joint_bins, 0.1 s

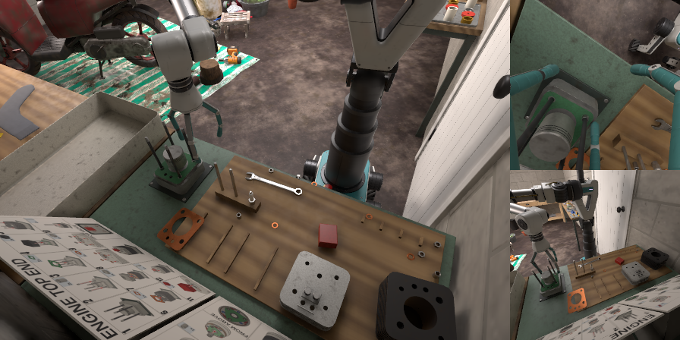R joints 69 98 -80 136 81 -77 -43, 353 -452 64, 0 0 -100, 13 99 0, 119, tips 0 -66 200, 57 33 200, -57 33 200. Torso joints 317. Base. Camera 846 -64 662, -57 -25 -78, -32 94 -7

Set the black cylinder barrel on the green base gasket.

128 128 128 129 128 127 129 174 128 128 128 128 128 128 128 128 128 128 128 128 128
